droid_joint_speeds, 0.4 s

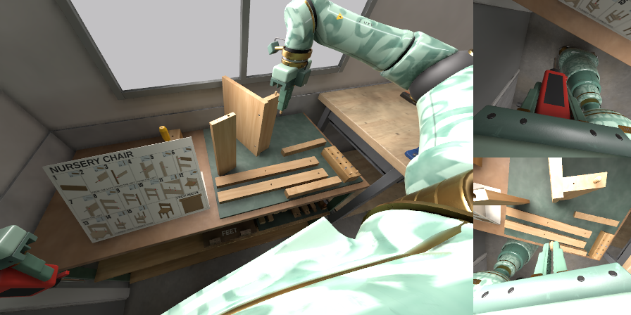R joints 101 65 -81 102 -131 129 -25, 452 -362 353, 0 0 -100, 30 -95 0, 6. L joints 56 69 -53 124 -140 138 0, 317 323 237, -29 0 -96, -1 -100 0, 42. Torso joints 366. Base. Head -27 50. Camera 125 -35 627, 57 -29 -77, -45 -89 0

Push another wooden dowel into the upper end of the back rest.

[-0.01, -0.68, 0.01, -0.34, -0.05, 0.01, 0.33, 0.95, 0.00, 0.00, 0.00, 0.00, 0.00, 0.00, 0.00, 0.71, 0.000, 0.000, 0.000, 0.000, 0.00, 0.00]
